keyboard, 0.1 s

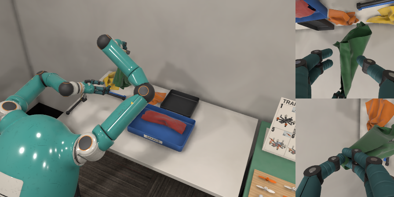R -86 779 1327, 34 62 71, -28 79 -55, 0, tips 0 -6 146, 12 3 147, -12 4 148. L -192 947 1242, 72 34 61, -65 1 76, 44, tips 0 31 146, 12 -30 147, -12 -30 147. Base. Camera 1163, 3 64 77, 100 -5 0

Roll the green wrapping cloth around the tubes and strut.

-
